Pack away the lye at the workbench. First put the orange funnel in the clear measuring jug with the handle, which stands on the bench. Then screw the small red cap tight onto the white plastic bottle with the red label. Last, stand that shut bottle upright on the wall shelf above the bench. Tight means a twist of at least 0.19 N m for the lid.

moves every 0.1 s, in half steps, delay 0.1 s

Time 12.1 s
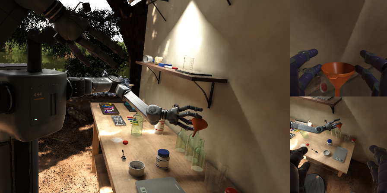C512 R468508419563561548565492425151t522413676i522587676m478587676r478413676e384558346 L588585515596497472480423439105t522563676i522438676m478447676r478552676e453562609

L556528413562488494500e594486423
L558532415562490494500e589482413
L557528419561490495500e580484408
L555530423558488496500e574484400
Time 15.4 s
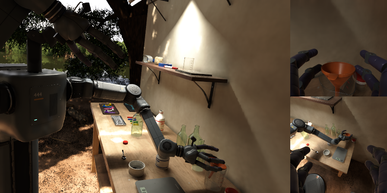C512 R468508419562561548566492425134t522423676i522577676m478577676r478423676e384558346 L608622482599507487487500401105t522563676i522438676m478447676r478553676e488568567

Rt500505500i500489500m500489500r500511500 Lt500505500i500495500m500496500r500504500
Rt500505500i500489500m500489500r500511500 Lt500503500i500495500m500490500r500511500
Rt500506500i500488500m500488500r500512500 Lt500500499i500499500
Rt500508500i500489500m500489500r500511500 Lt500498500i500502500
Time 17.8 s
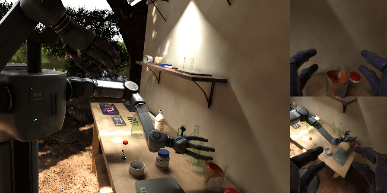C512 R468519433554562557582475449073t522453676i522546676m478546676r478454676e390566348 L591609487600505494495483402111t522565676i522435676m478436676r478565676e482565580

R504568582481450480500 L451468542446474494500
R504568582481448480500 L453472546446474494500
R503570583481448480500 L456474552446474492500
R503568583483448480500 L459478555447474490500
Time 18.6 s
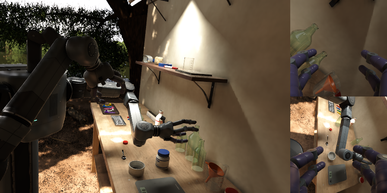C512 R469550469524568569577443529073t522453676i522546676m478546676r478454676e408582362 L572599511596504527518417448111t522565676i522435676m478436676r478565676e474568591

R494570581491448468500 L479502589447474484500e469492534
R494570581493450466500 L482506594447476482500
R493572580492452464500 L481512599448476480500
R494570581494454462500 L477510600449474479500
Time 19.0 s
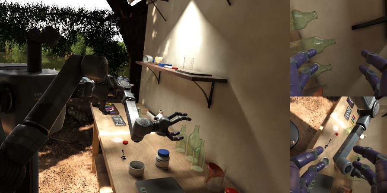C512 R468564485514569571548432555073t522453676i522546676m478546676r478454676e413588369 L568600529591506540513402483111t522565676i522435676m478436676r478565676e468567597

R493572580494456462500 L474510600451474480500
R494572578495458461500 L474512600452474478500
R494572578495460461500 L471514598453472477500
R497572578495464461500 L470514596453472477500
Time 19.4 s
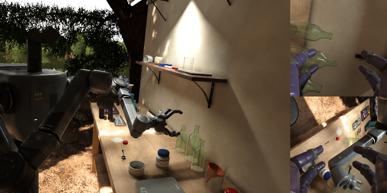C512 R466582505508569572500428569073t522453676i522546676m478546676r478454676e418596379 L562603554582511556494404527111t522565676i522435676m478436676r478565676e456564607

R500574578498468460500 L471516595455472475500
R501574579499472462500 L472518596456470474500
R503572578499476462500 L475520593459470474500
R505572578499478462500 L478524590459468474500
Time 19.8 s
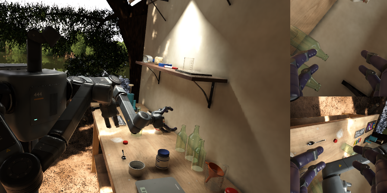C512 R467598523510568573463435566073t522453676i522546676m478546676r478454676e421601387 L556607576572517567468422554111t522565676i522435676m478436676r478565676e446561613

R508572580499480462500 L481532587462466474500
R513570581499482462500e508512521 L482536586464466471500e478502510
R516568581499484462500e511518545 L482542586467466471500
R520566583499486462500e508526553 L483544587469464469500
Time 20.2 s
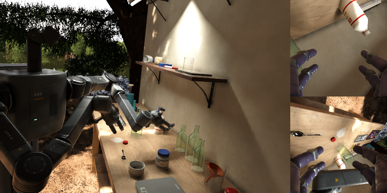C512 R469613541517565574436450558073t522453676i522546676m478546676r478454676e424604396 L551614596558524578440449561111t522565676i522435676m478436676r478565676e441561615

R523564582501488463500 L481548587470464470500
R527562584502488462500 L479548586470464470500
R529560585504490463500 L478548585472464472500
R531558585502490464500 L479548583473464473500
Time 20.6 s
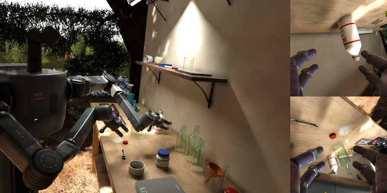C512 R474627560526559576418471550073t522453676i522546676m478546676r478454676e426608410 L546625615542531585416479549111t522565676i522435676m478436676r478565676e439561616

R536554583502490464500 L481540572478470477500
R538550580502492464500 L486528552484478482500
R532542566503494470500 L490516529490488491500
R524530548503496479500
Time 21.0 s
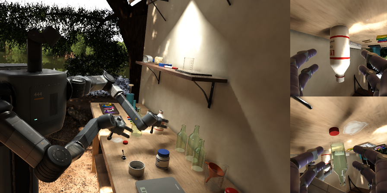C512 R482638579534551579410493543073t522453676i522546676m478546676r478454676e426611425 L543633630530538587405499533111t522565676i522435676m478436676r478565676e437561617

R515516525504498487500
R507506507
hold
hold
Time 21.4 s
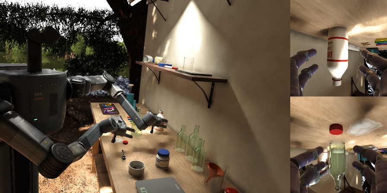C512 R484641584536547581409500541073t522453676i522546676m478546676r478454676e425613429 L542634630530539587405500532111t522565676i522435676m478436676r478565676e437561617

hold
hold
hold
R503500497
hold
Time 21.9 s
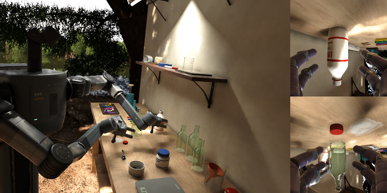C512 R484641584536547580409500541073t522453676i522546676m478546676r478454676e425613428 L542634630530539587405500532111t522565676i522435676m478436676r478565676e437561617

hold
hold
R500514500t500506500i500494500m500494500r500506500 L507506519t500495500i500504500m500504500r500496500
R500532500t500512500i500488500m500488500r500512500 L515512540
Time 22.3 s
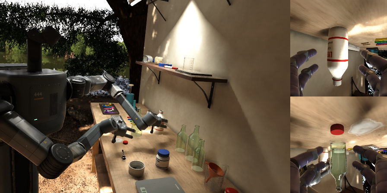C512 R485642583537547580409500541072t522454676i522545676m478545676r478455676e425613429 L543634631530539587405500532109t522564676i522436676m478436676r478564676e437560617

R501542501t500512500i500488500m500488500r500512500 L518516551i500504500m500504500r500496500
R501542501t500512500i500488500m500487500r500513500 L521516551t500498500i500504500m500504500r500495500
R501538499t500512500i500488499m500488499r500512499 L518514546i500504500m500505500
R501530499t500504499i500493498m500494498r500506498 L513510539t500498500i500505500r500495500
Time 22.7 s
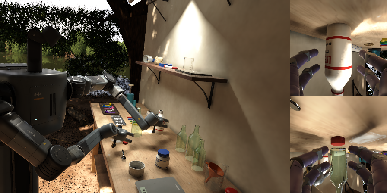C512 R485651584536547581409500541041t522470676i522531676m478530676r478470676e422616430 L547638642529539587405500532100t522560676i522441676m478442676r478558676e439561616

R501516499t500512496i500481494m500481494r500519494 L507506522t500497500i500505500m500505500r500495500
Rt500502500i500498500m500498500r500502500 Lt500497500i500505500m500505500r500495500
R499500499t500512497i500485496m500486496r500514496 Lt500497500i500505500m500505500r500495500
Rt500521493i500472489m500478491r500522491 Lt500497500i500505500m500505500r500495500
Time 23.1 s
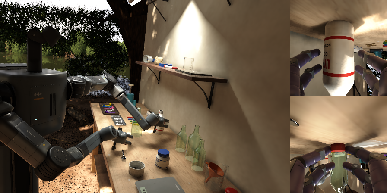C512 R485654584537547581409500541031t522475675i522525675m478520674r478480674e422617430 L548639645530539587405500532091t522557676i522446676m478447676r478553676e439561616

Rt500525490i500465484m500471486r500529486 Lt500497500i500505500m500505500r500495500
Rt500520492i500472488m500485493r500515493 Lt500496500i500505500m500505500r500495500
Rt500517495i500477492m500495499r500505499 Lt500495500i500505500m500505500r500495500
Rt500512497i500483495m500501502r500499502 Lt500495500i500505500m500505500r500495500
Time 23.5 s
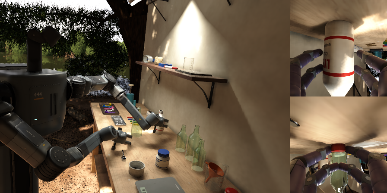C512 R485654584537547580409500541029t522476675i522524675m478507669r478493669e422617430 L548639645530539587405500532081t522552676i522452676m478453676r478547676e439561616

Rt500509498i500488497m500505503r500495503 Lt500495500i500505500m500505500r500495500
Rt500506498i500491498m500508503r500492503 Lt500495500i500505500m500505500r500495500
Rt500505498i500493498m500509503r500491503 Lt500495500i500505500m500505500r500495500
Rt500503499i500495499m500508503r500492503 Lt500495500i500500499m500500499r500500499
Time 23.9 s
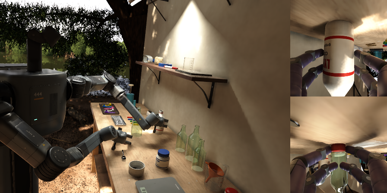C512 R485654584537547580409500541030t522475676i522525676m478514673r478486673e422617430 L548639645530539587405500532071t522546676i522455676m478457676r478544676e439561616

Ri500496499m500506502r500494502 Lt500495500i500499500m500499500r500500499
Rt500502499i500497499m500505501r500495501 Lt500495499i500509499m500509499r500491499
Rm500504501r500496501 Lt500484497i500527495m500527495r500474495
R499500501t500502500i500498500m500503501r500497501 L500498500t500474493i500542488m500541487r500461489
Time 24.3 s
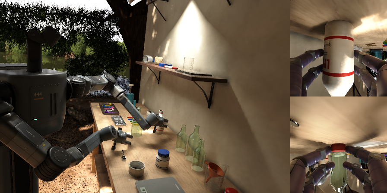C512 R485654584537547580409500541032t522475676i522525676m478521675r478479675e422617430 L548639645530539587405500532068t522543676i522456676m478458676r478542676e439561616

Rt500504499i500494499m500499500r500501500 Lt500471492i500544486m500544485r500458486
Rt500507498i500489497m500494498r500506498 Lr500458486
R499500499i500490497
Rt500505499i500493498m500498500r500502500
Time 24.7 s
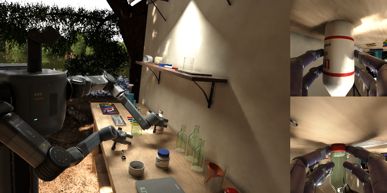C512 R485654584537547580409500541030t522475676i522525676m478518674r478482674e422617430 L548639645530540587405500532066t522542676i522457676m478459676r478541675e439561616

R499490499t500503499i500495499m500503501r500497501 L499484499
R499472499i500496499 L500460497501502499500
R500452494t500503499i500497499m500504501r500496501 L504436493501512499500e463500515
R501440487500498500500t500502500i500497499m500503501r500497501 L508424483500524500500
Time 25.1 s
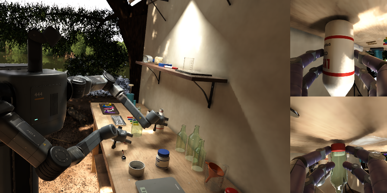C512 R485648584537547580409500541031t522475676i522525676m478520675r478480675e423615429 L549632645533540586407500536066t522542676i522457676m478459676r478541675e434560618

R500434479i500497499 L509422475500534500500
R501430472500496500500t500503499i500496499e524466468 L510430471501538499500
R505430467t500503499i500497499e525462463 L511442467501540499500
R508430464500496500500e526454459 L511450461501542499500
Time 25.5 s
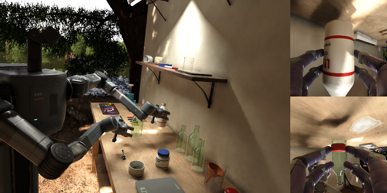C512 R486634578535547581408500540032t522475676i522525676m478522675r478478675e429608422 L552618639555540574420500560066t522542676i522457676m478459676r478541675e419557621

R508430461500496500500m500501500r500499500 L509456454501542499500
R509432457500494500500i500497499 L507464447500540500500
R510434453500494500500 L505472440500540500500
R512438451500494500500 L502480435500542500500
